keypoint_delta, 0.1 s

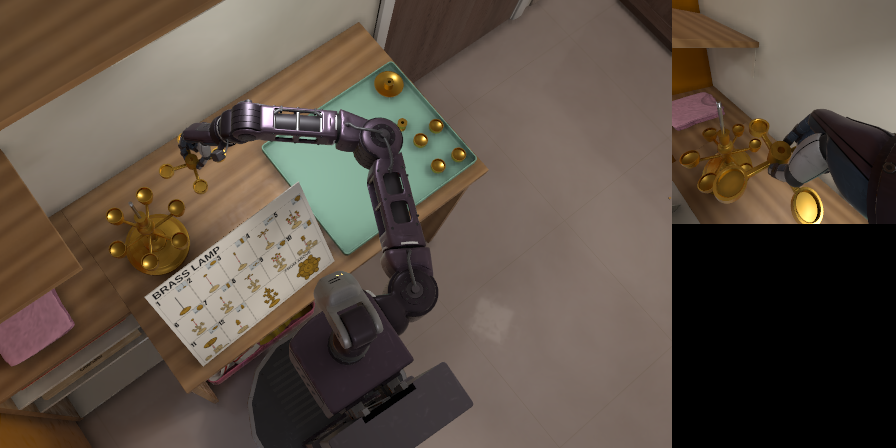R -225 1352 581, -23 91 -35, -84 1 55, 12, tips 12 22 104, 12 55 105, 6 38 53, -9 35 47, -18 35 43. Base. Camera 1688, 6 95 31, 100 -6 0

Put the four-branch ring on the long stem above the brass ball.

R450486473503499502520499483t503526490i505475489m500500500r500500500l500500500 B500500500
